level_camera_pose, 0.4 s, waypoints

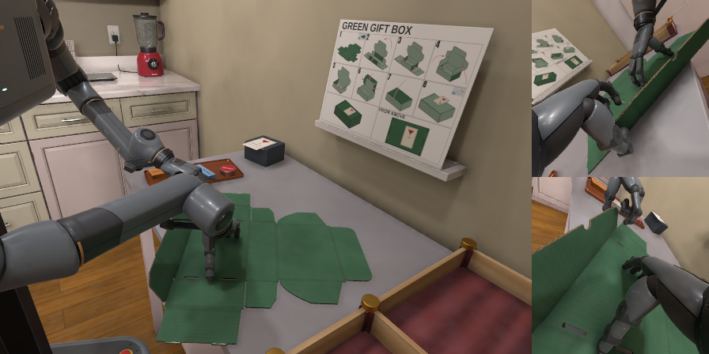R -93 521 619, 2 100 0, 7 0 100, 96, tips 17 -29 114, 31 119 115, 6 124 115, -19 120 113. L -180 488 808, 36 92 -14, -85 38 35, 28, tips 18 -16 108, 27 -77 109, 6 -44 75, -13 -40 67. Base. Camera 529, 2 45 89, 100 -4 0
R477630405502600500507500600096t500500500i500500500m500500500r500500500 L455622452536592486415538535028t500500500i500500500m500500500r500500500 B500500500

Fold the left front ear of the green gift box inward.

R476634404499600494507506600095t500502501m500487506 L464619451522597490413525542028
